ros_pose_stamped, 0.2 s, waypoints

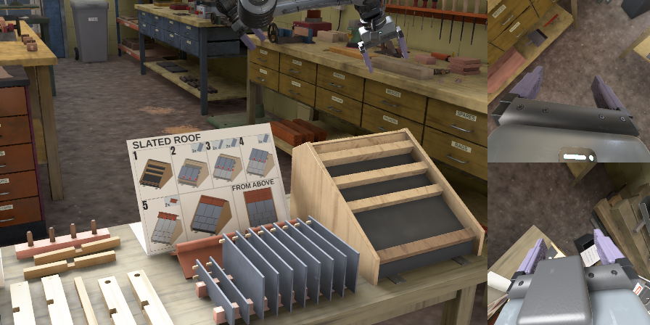R 450 -448 405, 50 6 -86, 77 -48 41, 94. L 428 382 353, 55 -38 -74, -75 -61 -25, 94. Base. Camera -598 -1732 671, 39 85 -35, 91 -41 1
right_pose: {position: {x: 0.4498, y: -0.4480, z: 0.4053}, orientation: {x: 0.827, y: 0.499, z: 0.238, w: 0.106}}
right_gripper: {position: 0.0940}
left_pose: {position: {x: 0.4279, y: 0.3824, z: 0.3531}, orientation: {x: 0.823, y: -0.442, z: 0.355, w: 0.039}}
left_gripper: {position: 0.0940}
base: {forward: 0.0000, left: 0.0000, turn_left: 0.000}

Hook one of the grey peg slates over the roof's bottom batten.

right_pose: {position: {x: 0.4051, y: -0.5067, z: 0.3966}, orientation: {x: 0.919, y: 0.316, z: 0.219, w: 0.089}}
left_pose: {position: {x: 0.4277, y: 0.3823, z: 0.3529}, orientation: {x: 0.823, y: -0.442, z: 0.355, w: 0.039}}
base: {forward: -0.0001, left: 0.0000, turn_left: 0.000}
